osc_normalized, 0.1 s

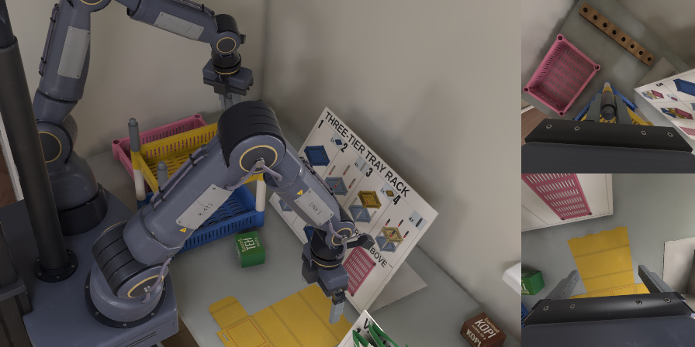R 418 -327 107, 0 0 -100, -15 -99 0, 110. L 502 171 260, 15 9 -98, 52 -86 0, 22. Base. Camera -212 -965 1238, 43 61 -67, 83 -55 4

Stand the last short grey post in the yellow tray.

[0.000, 0.000, 0.000, 0.000, 0.000, 0.000, -1.00, 0.000, 0.000, 0.000, 0.000, 0.000, 0.000, 0.19, 0.000, 0.000, 0.000]
